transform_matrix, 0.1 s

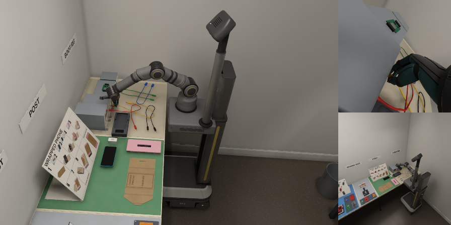R 535 -25 54, -4 0 -100, -7 -100 0, 5, tips 11 29 105, 20 47 105, 5 46 105. Base. Camera 264 1514 1314, -5 -76 -65, -100 0 8
matrix: 0.996 -0.075 -0.040 0.535 -0.075 -0.997 -0.001 -0.025 -0.040 0.004 -0.999 0.054; gripper: 0.005; thumb: 0.011 0.029 0.105; index: 0.020 0.047 0.105; middle: 0.005 0.046 0.105
base: 0.000 0.000 0.000

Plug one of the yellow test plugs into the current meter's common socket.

matrix: 0.997 -0.073 -0.033 0.538 -0.073 -0.997 0.000 -0.024 -0.033 0.002 -0.999 0.055; gripper: 0.000; thumb: 0.014 0.042 0.101; index: 0.019 0.040 0.103; middle: 0.005 0.041 0.103
